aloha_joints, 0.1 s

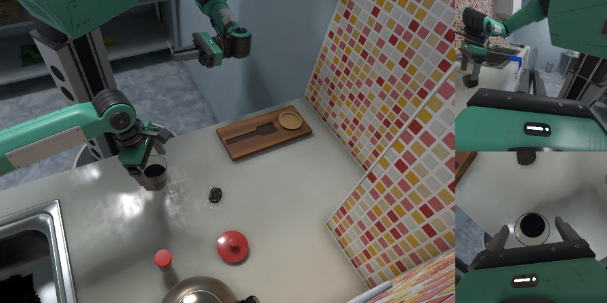R joints 42 57 -67 129 -131 79 -139, 453 -216 77, 26 13 -96, 44 -90 0, 100. L joints 6 35 -31 118 -54 76 -79, 308 56 191, -47 -88 8, -88 47 0, 10. Torso joints 737. Base. Camera 810 -491 755, -28 51 -81, 83 56 7
[0.100, 0.618, -0.547, 2.067, -0.947, 1.324, -1.384, 0.09, 0.741, 0.991, -1.163, 2.252, -2.289, 1.373, -2.420, 0.90, 0.737, 0.000, 0.000, 0.000]

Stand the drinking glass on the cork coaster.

[0.100, 0.618, -0.547, 2.067, -0.947, 1.324, -1.384, 0.07, 0.743, 0.994, -1.161, 2.252, -2.283, 1.373, -2.423, 0.86, 0.737, 0.000, 0.000, 0.000]
